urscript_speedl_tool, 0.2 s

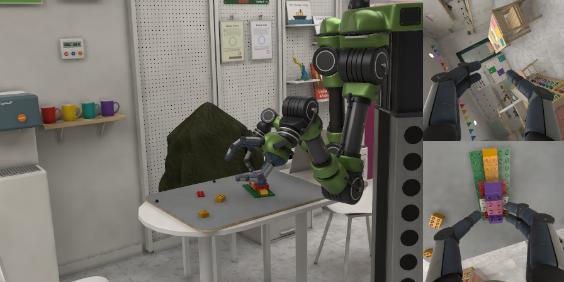R 186 567 2106, 3 100 2, 97 -3 23, 41, tips 0 -30 145, 12 28 146, -12 28 146. L 49 309 1179, -92 29 -26, 38 84 -39, 43, tips 0 30 145, 12 -29 146, -12 -29 146. Base. Camera 1422, -1 20 98, 100 4 0

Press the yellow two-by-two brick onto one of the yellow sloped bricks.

speedl(in_tool([-0.099, -0.137, -0.050, 0.00, 0.00, -0.13]), a=5) # right
rq_move(169) # right
set_thumb([0.000, 0.000, 0.000]) # right
set_index([0.000, 0.000, 0.000]) # right
set_middle([0.000, 0.000, 0.000]) # right
speedl(in_tool([0.000, -0.001, -0.002, 0.00, 0.00, 0.00]), a=5) # left
rq_move(168) # left
set_thumb([0.000, 0.000, 0.000]) # left
set_index([0.000, 0.000, 0.000]) # left
set_middle([0.000, 0.000, 0.000]) # left
set_base([0.000, 0.000, 0.00])
